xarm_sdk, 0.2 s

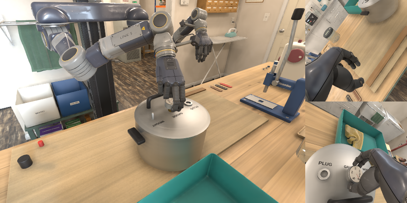R 638 17 192, 0 0 -100, 92 -38 0, 46, tips 14 15 124, 24 77 125, 6 77 125, -10 41 57, -22 42 51. L 362 433 205, -1 0 -100, -91 41 1, 31, tips 15 -24 124, 24 -70 126, 6 -70 126, -10 -40 66, -21 -39 60. Base. Camera 966 -280 450, -72 48 -50, 55 83 0
right.set_servo_cartesian([638.1, 16.8, 191.8, -180.0, 0.2, 67.5])
right.set_gripper_position(411)
right.move_thumb(13.7, 15.2, 124.5)
right.move_index(23.7, 76.6, 125.2)
right.move_middle(5.9, 76.7, 125.4)
right.move_ring(-9.7, 40.9, 56.8)
right.move_little(-21.7, 41.9, 50.9)
left.set_servo_cartesian([361.8, 432.6, 205.4, 179.7, -0.2, -114.4])
left.set_gripper_position(278)
left.move_thumb(15.2, -23.6, 124.3)
left.move_index(23.7, -70.0, 125.6)
left.move_middle(6.4, -70.1, 125.5)
left.move_ring(-10.1, -40.1, 65.9)
left.move_little(-21.1, -39.5, 59.6)
base.move(0.0, 0.0, 0.0)

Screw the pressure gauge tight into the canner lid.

right.set_servo_cartesian([637.0, 15.5, 192.1, -179.9, 0.2, 92.0])
right.set_gripper_position(459)
right.move_thumb(13.7, 12.2, 124.4)
right.move_index(23.6, 78.8, 125.2)
right.move_middle(5.9, 80.0, 125.4)
right.move_ring(-9.9, 41.3, 57.4)
right.move_little(-21.1, 41.1, 51.5)
left.set_servo_cartesian([361.6, 432.6, 205.5, 179.7, -0.1, -114.4])
left.set_gripper_position(281)
left.move_thumb(15.4, -24.2, 124.2)
left.move_ring(-10.1, -40.2, 65.0)
left.move_little(-21.6, -39.3, 59.0)
base.move(0.1, 0.0, 0.0)
